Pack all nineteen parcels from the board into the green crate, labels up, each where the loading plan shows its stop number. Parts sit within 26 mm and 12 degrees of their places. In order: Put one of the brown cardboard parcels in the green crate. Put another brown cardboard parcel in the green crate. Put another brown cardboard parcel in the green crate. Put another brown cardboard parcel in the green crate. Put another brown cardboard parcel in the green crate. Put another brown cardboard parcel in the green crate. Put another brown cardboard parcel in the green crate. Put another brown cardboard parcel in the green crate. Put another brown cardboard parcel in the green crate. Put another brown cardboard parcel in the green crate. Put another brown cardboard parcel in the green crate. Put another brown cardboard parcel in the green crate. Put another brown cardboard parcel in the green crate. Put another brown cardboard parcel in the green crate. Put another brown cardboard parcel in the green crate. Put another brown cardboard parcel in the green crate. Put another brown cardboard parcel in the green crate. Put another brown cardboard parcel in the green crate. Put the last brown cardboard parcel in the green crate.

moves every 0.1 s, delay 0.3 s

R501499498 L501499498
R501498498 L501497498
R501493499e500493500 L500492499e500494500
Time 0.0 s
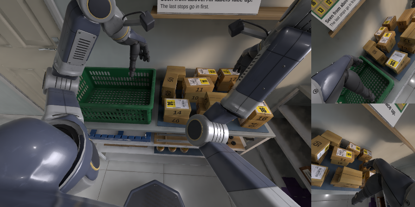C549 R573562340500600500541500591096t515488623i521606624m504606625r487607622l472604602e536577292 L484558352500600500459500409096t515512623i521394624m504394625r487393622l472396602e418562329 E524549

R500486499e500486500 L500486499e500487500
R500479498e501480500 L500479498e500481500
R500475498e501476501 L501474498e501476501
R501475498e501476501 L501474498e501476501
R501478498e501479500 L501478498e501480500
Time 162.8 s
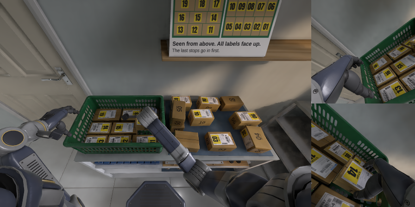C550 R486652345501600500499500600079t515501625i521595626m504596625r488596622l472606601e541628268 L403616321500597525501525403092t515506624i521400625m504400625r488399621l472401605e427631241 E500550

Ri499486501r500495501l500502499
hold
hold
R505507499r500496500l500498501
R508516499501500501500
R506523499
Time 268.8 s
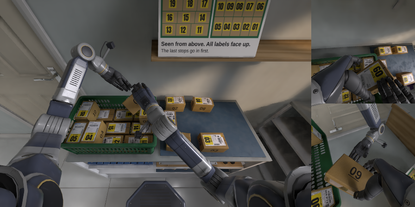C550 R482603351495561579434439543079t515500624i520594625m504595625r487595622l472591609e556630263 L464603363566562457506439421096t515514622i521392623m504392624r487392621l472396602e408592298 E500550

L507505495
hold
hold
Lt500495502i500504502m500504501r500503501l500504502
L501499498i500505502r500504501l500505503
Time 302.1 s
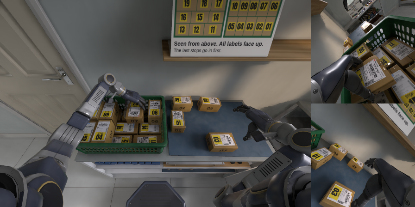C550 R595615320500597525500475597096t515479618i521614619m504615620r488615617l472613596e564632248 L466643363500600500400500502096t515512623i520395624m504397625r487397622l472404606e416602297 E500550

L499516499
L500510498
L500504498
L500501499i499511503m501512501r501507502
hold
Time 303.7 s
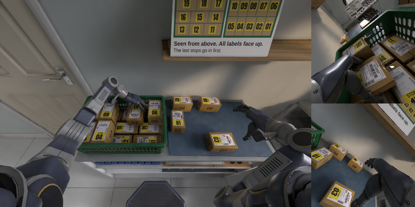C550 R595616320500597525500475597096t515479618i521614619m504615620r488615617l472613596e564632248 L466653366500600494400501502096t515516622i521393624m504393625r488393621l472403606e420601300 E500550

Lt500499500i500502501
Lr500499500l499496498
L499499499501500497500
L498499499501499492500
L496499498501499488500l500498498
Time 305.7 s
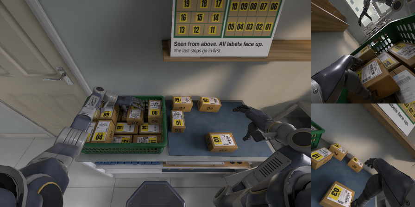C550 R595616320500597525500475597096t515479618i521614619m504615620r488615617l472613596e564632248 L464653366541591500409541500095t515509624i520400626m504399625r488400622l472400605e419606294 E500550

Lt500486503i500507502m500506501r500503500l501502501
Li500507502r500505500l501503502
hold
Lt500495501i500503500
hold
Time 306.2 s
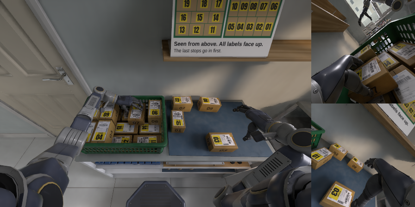C550 R595616320500597525500475597096t515479618i521614619m504615620r488615617l472613596e564632248 L464653366541591500409541500082t515499626i521404627m504400626r488402621l472402606e419606294 E500550

hold
hold
hold
hold
hold
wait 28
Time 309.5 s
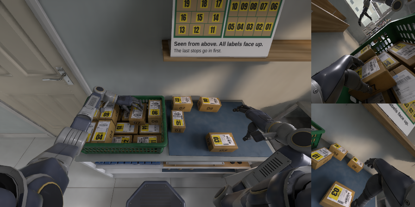C550 R595616320500597525500475597096t515479618i521614619m504615620r488615617l472613596e564632248 L464653366541591500409541500077t515496627i521407627m504401626r488404621l473403606e419606294 E500550

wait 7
L499499498
L503499498t500501500i500498500
L510500499t500499500i500499500
L515501499
L516502499i500501500
L512501499
L507500499
hold
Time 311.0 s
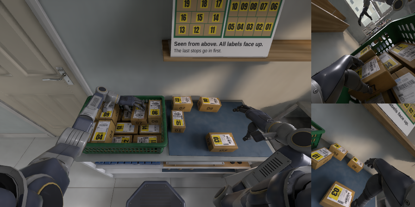C550 R595616320500597525500475597096t515479618i521614619m504615620r488615617l472613596e564632248 L468653366540591500409540500080t515499626i521406627m504401626r488404621l473403606e421607294 E500550

Lt500492501
hold
R496503503500496500500t500507504i500491505m500492505r500492505l500492506 L501494498500500499500
R488509508499490499500i500496502m500499500r500494504l500494505 L498484498
R481514512498486498500t500511503i500494502m500496501r500493504l500493505 L494476496500498499500i500501500m500501500r500501500l500501501
R477516515498483498500t500504502i500495502m500495502r500495501l500496503 L488473493500494499500e484506485
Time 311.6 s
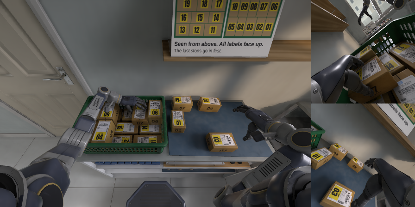C550 R595616320500597525500475597096t515479618i521614620m504615620r488615617l472613596e565632248 L470653366540592500408540500084t516503626i521406627m504401626r488404621l473403606e421608294 E500550

R475516515498481498500i500497502m500497503 L481477487500490500500
R475516515498481497500m500497502 L476483483499485501500t500510498i500493499m500499500r500496500l499496498
R475516516498481497500t500502501m501500500r500499500 L474487480498482501500m500499499l499495498
R475517517498481498500t500511503i500496502m500497501 L474488480498482501500
R475517517498481498500t500502501i500498501m500497501 L474489480498482501500i500499499
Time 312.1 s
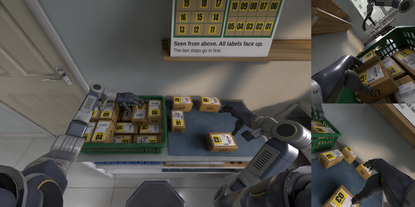C550 R582625328497598520467480592096t515487623i521606624m504608625r488605621l472603603e565632249 L462641361539592505409540486078t515497626i521406627m504402626r488404621l473405607e413613283 E500550

R475517516498482498500t500507502i500496501m500497501 L474489480498482501500
R475516516498482498500t500496499i500501500 L475489480498482502500
R475516516498481498500m500499500e514494512 L475489480498482502500
R476517516498481498500 L475489480498483501500
R476517516498482498500 L475488480498483501500
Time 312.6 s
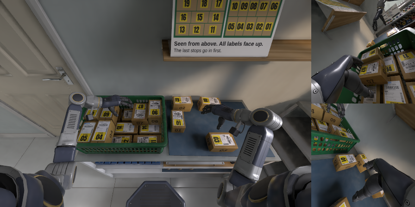C550 R570633337495599514438486577094t515494625i521601626m504604626r488604621l472603603e569630255 L449635352535593514418537457090t515506625i521401625m504401625r487401621l472401605e414623263 E500550

R474517516498481498500 L475489480498482502500
R475517516498481498500 L474489480498482502500
R475516516499482498500 L474489480498482502500
R475516516499482498500 L475488480498482502500
R475516516498481497500 L475488480498482502500e509503489
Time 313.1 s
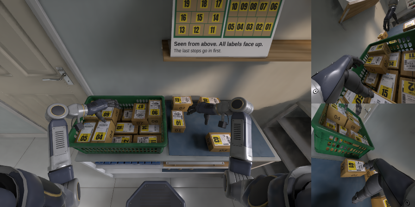C550 R556643346495600507414492551096t515490624i521604625m504604626r488604621l472603603e576626265 L435630342526594522436534431090t515506625i521401625m504401625r487401621l472400605e422629250 E500550

R475516517498481498500 L475489480498483501500
R476516516498483498500 L475489481498482501500
R478515514499484498500 L475489481498482502500
R484510509499488499500 L475489480498482502500
R492503503500495500500 L475488480498482502500
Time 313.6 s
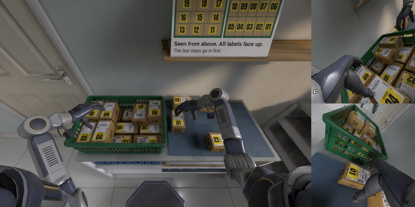C550 R543653355498600502402498518096t515490624i521604625m504604626r488604621l472603603e577618281 L420624332515595526463530412090t515506625i521401625m504401625r487401621l472400605e429631244 E500550

L477489481498483502500
R501499499 L479490483498485501500
L484493488498489501500
L493497494499495501500
hold
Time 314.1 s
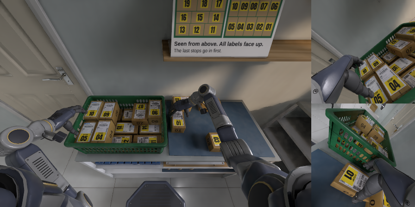C550 R537656358500600500400500504096t515490624i521604625m504604626r488604621l472603603e576615287 L407618322503597526494526404090t515506625i521401625m504401625r487401621l472400605e432632243 E500550

hold
L500499499500500500500
R500505498
R499513498500499500500
R498519498
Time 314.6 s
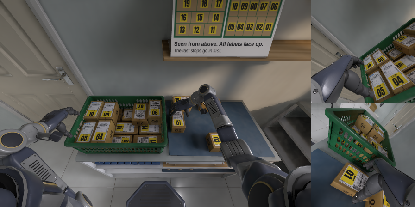C550 R537656359500600500400500505096t515490624i521604625m504604626r488604621l472603603e576615286 L403617320501597525500525403090t515506625i521401625m504401625r487401621l472400605e431632243 E500550

R499520499
R500515499
R500506499
hold
hold
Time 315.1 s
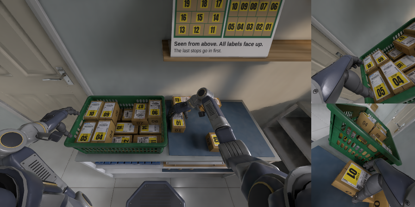C550 R537665358500600500400500504096t515490624i521604625m504604626r488604621l472603603e574616286 L403617320501597525500525403090t515506625i521401625m504401625r487401621l472400605e431631243 E500550

Rt500505501i500494501m500496500r500495500l500499501
hold
Rt500506500i500495500m500496500r500495500
Rt500504500i500502500m500496500r500495500l500496502
Rt500499500m500496500r500495500l500496502
Rm500496500r500495500l500496502
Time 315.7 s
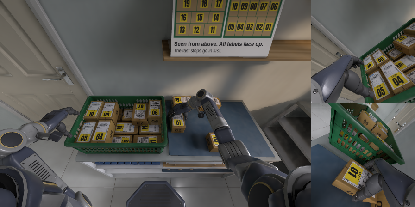C550 R536665358500600500400500504090t515495625i521598626m504600626r488600621l472601604e574616286 L403617320501597525500525403090t515506625i521401625m504401625r487401621l472400605e431631243 E500550

Ri500501500m500495500r499500500l500495502
Rr500501500
Rt500506501i500499500m500500499r500499500l499500500
Rt500517503i500493502m500497500r500497500l500502499
Rt501526502i500488502m500494500r500496501
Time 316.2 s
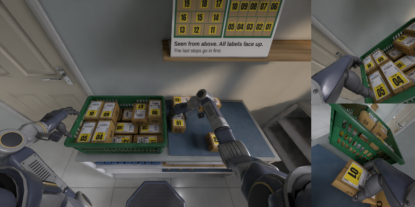C550 R536665358500600500400500504091t515493624i521602625m504595626r487596621l473593608e574616286 L403617320501597525500525403090t515506625i521401625m504401625r487401621l472400605e431631243 E500550

Rt501528501i500489502m500492500r500495501
Rt500526501
Ri500490502m500490500
hold
hold
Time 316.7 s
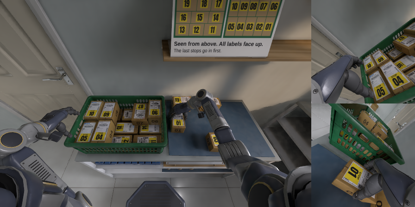C550 R536665358500600500400500504084t516498625i521598626m504596625r487596622l473595607e574616286 L403617320501597525500525403090t515506625i521401625m504401625r487401621l472400605e431631243 E500550

R500487499501500500500
R500473498503500499500
R500457498507500500500e509499495
R500447497510500500500
R500443497512500500500t498524501
R500444497512500500500
R500444497512500500500
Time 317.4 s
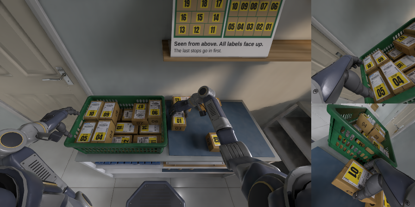C550 R536652358500600508400500504084t516498625i521598626m504596625r487596622l473595607e577616283 L403617319501597525500525403090t515506625i521401625m504401625r487401621l472400605e431631243 E500550

R497445496511500500500
R486452489506499500500
R473462480
R462475474495499500500e494493513
R456486471491498500500t497524501m501490500r501495500e490493515
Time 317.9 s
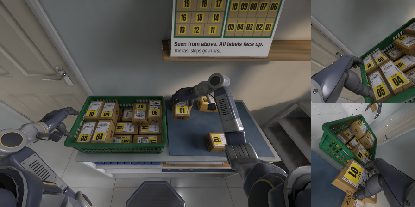C550 R535622357500596529400499504084t516498625i521598626m504596625r487596622l473595607e580614285 L403617320501597525500525403090t515506625i521401625m504401625r487401621l472400605e431632243 E500550

R455491470489498500500
R454492469489498500500
R454492469490498500500
R456495470490498500500
R462509474491498500500
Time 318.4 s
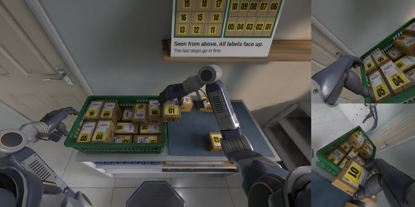C550 R514612343500599516400500501084t515498625i521598626m504596625r488596621l473595607e573611293 L403617320501597525500525403090t515506625i521401625m504401625r487401621l472400605e431631243 E500550

R470523479492499500500
R483530487
R495528495
R501517499
Rt500524501r500494501
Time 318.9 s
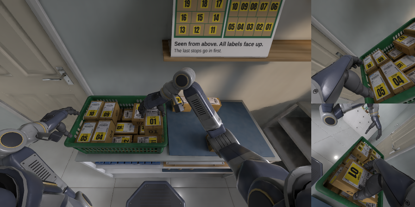C550 R493617329501600500400501498084t514498625i521598626m504596625r488596621l473595607e565614293 L403617320501597525500525403090t515506625i521401625m504401625r487401621l472400605e431631243 E500550

hold
hold
hold
R501507495499500500500
R502517492
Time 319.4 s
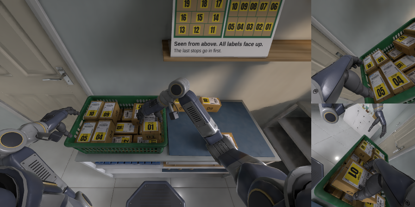C550 R493623328500600500400500498084t514498625i521598626m504596625r488596622l473595607e565616290 L403617320501597525500525403090t515506625i521401625m504401625r487401621l472400605e431632243 E500550

R502525493499500500500
R501528497 L501499499
R501531499
R501531499
R501531499
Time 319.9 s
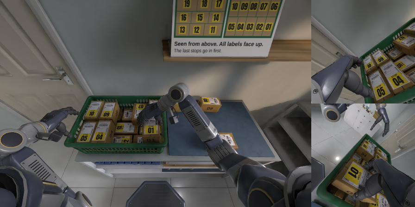C550 R493632326500600498400500498084t515498625i521598626m504596625r488596622l473595607e565621284 L403617320501597525500525403090t515506625i521401625m504401625r487401621l472400605e431632243 E500550

R501530499e502507487
R500523499
R501515499t501524501m500490500r500495500
R501507499
hold
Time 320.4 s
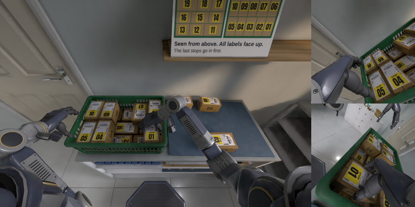C550 R493649326500600498400500498084t515498625i521598626m504596625r488596622l473595607e565625276 L403616320501597525500525403090t515506625i521401625m504401625r487401621l472400605e431631243 E500550

hold
R500500499t499518501i500493501m500493500
Rt500506501i500498501m500497500r500499500
Rt500499500i500501500m500501500r500501500l500501500
Rt500498500i500502499m500502500r500503500
Rt500498500i500502499m500503500r500503500l500502499
Rl500502499
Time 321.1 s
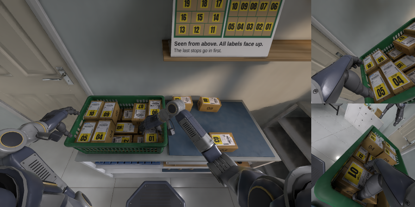C550 R493652327500600499400500498086t516497625i521599626m504596625r488596621l473595607e565625275 L403616320501597525500525403090t515506625i521401625m504401625r487401621l472400605e431631243 E500550

hold
Ri500502499r500501500
R501500499500500499500t500502501i500503499
R500499499500501494500t500503501
R498499499501501489500
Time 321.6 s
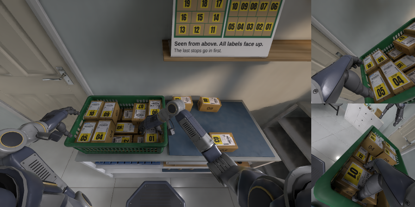C550 R493652326500600498400500498092t516493624i521600626m504599625r488599621l473596606e565625275 L403616320501597525500525403090t515506625i521401625m504401625r487401621l472400605e431631243 E500550

R496499499501500485500t500503501
R495499498500500483500i500502499
R495498498501500483500t500503501
R495497498501500483500
R495497498501500484500t500501500i500503499m500501500r500501500l500502499
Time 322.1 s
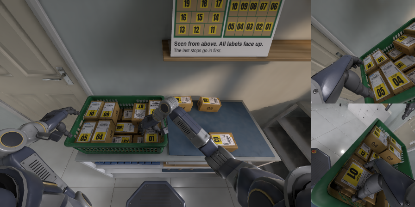C550 R492651326521598499402521499091t516494625i521600626m504599625r487600621l473597606e562621284 L403616320501597525500525403090t515506625i521401625m504401625r487401621l472400605e431631243 E500550

R496498499501500487500t499500499i500502499m500496500r500495500l500497501
R498499499501500493500t499505499i500494499m500495500r500494500
R499499499500500498500t499502499i500494499m500495500r500494500l499498501
Rt500503499m500496500r500497500
R501499499500500500500t501500500i500505499m500499500r500498500
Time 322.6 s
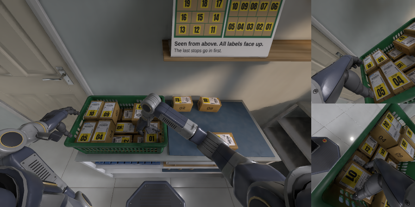C550 R491650326545589500411545500084t515498625i521597627m504596625r488596621l474592608e555614294 L404616320501597525500525403090t515506625i521401625m504401625r487401621l472400605e431631243 E500550

R505500499t501500500i500501500r500501500l500503499
R510501499t500499500
R514502499
R513502499
R508501499i500499500
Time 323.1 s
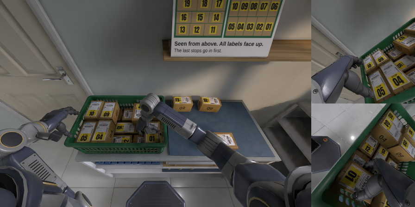C550 R492650326545589500411545499080t516500624i521595625m504595625r488594621l473595607e556615293 L404616320501597525500525403090t515506625i521401625m504401625r487401621l472400605e431631243 E500550

hold
Ri500498500
Rm500498500
R502498499
R499489499
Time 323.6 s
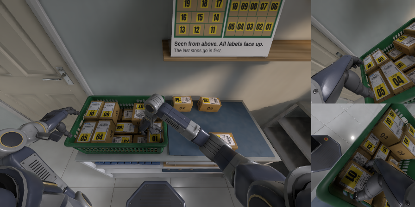C550 R495651326545589500411545499081t515499624i521595625m504595625r488594621l473595607e558616292 L403617320501597525500525403090t515506625i521401625m504401625r487401621l472400605e431631243 E500550

R496477499i501498500
R494466499
R495458499i500500501e494482519
R501452502500502500500i500501500m500501500e497478521
R509451505501504501500e507472523
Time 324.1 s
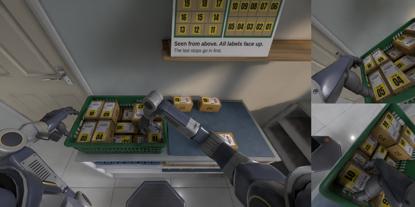C550 R493642326546589500411546499079t515499624i521593625m504593625r488594621l473595607e556613296 L403616320501597525500525403090t515506625i521401625m504401625r487401621l472400605e431631243 E500550

R523463513502509502500e526473519
R537480522503515503500t500496500i500504500m500504500r500504500l500503498e541479509
R544497526504518504500t500494500i500506500m500506500r500506500l499505498e542494495
R545507526504518504500
R544512526504518504500t500498500l499504498
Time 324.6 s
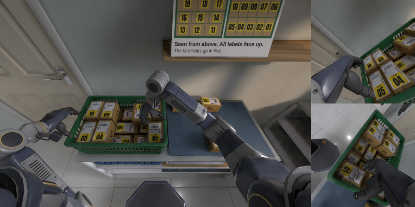C550 R502622332543590497411543513081t515498624i521595625m504595625r488595621l473596607e565600305 L404617320501597525500525403090t515506625i521401625m504401625r487401621l472400605e432632243 E500550

R544513526505518504500
R544513526505518504500
R544513526505518504500
R545513527505518504500
R545513527505518503500e514506484
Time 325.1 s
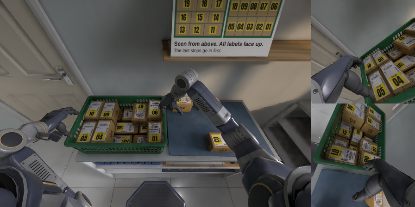C550 R525628346533594491418533546091t515493624i521600625m504600625r487600621l472598606e580606294 L403616320501597525500525403090t515506625i521401625m504401625r487401621l472400605e431631243 E500550

R544513526505518503500e512504486
R543513525505518504500e509504487
R544513526505518504500
R544513526505518504500
R544513525505518504500
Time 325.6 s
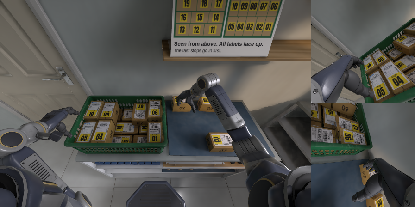C550 R549636361522597490437523574091t515494624i521600625m504600625r487600621l472598606e587610286 L403617320501597525500525403090t515506625i521401625m504401625r487401621l472400605e431631243 E500550

R543513525505518504500
R543513526505518503500
R543513526505518503500
R543513526505518504500
R543512526505517504500
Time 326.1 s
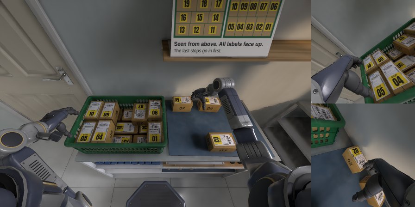C550 R572643376512599492464512593091t515494624i521600625m504600625r487600621l472598606e588610284 L403617320501597525500525403090t515506625i521401625m504401625r487401621l472400605e431632243 E500550

R543512526505518504500e503488512
R541512525505518503500e502486514
R534510521505515502500e500486514
R525507516504511502500e498488513
R514503509503506501500
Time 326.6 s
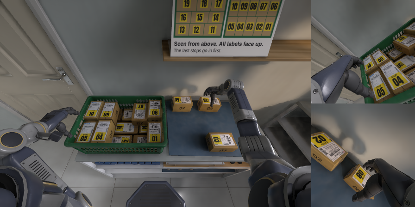C550 R596651391502600497497503600091t515494624i521600625m504600625r487600621l472598606e589605289 L403616320501597525500525403090t515506625i521401625m504401625r487401621l472400605e431631243 E500550

hold
hold
hold
hold
hold
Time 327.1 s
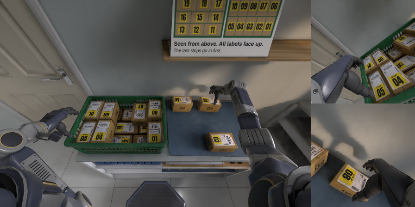C550 R603653395500600501507499600091t515494624i521600625m504600625r487600621l472598606e589602292 L403616320501597525500525403090t515506625i521401625m504401625r487401621l472400605e431631243 E500550

hold
R498498500
hold
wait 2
R499508497
R499516497
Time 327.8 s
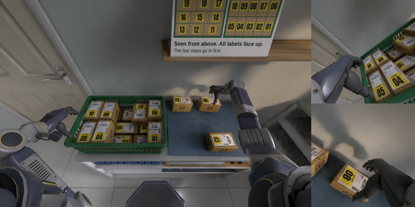C550 R602653396500600501507499600091t515494624i521600625m504600625r487600621l472598606e589602292 L403616320501597525500525403090t515506625i521401625m504401625r487401621l472400605e431631243 E500550

R499520498500501501500
R499516499
R499510499
hold
hold
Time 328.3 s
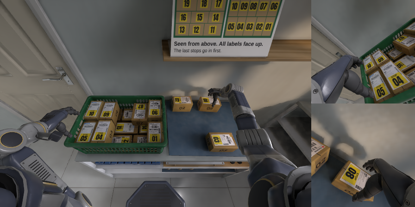C550 R602661395499600501508499600091t515494624i521600625m504600625r487600621l472598606e587603293 L403616320501597525500525403090t515506625i521401625m504401625r487401621l472400605e431631243 E500550

Rt500505500i500495500m500495500r500495500l500495502
R500499498t500506500i500494500r500494500
Ri500495500m500495500r500494500l500495502
Rt500505500i500495500m500495500r500494500l500494501
Rt500505500i500494500m500495500r500494500l499496500
Rt500501500i499500500m500495500r500494500l499498500
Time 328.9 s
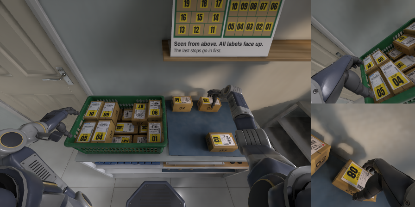C550 R602662395499600501508499600081t515499624i521594625m504596625r488595621l473591609e587603293 L403616320501597525500525403090t515506625i521401625m504401625r487401621l472400605e431631243 E500550

Rt500506500i500498500m500499500r500499500l499504499
Rt500517501i500493501m500498500r500498500
Rt500528500i500487501m500495500r500497500
Rt500530499i499485501m500493500
Ri499484500m500492500r500495501
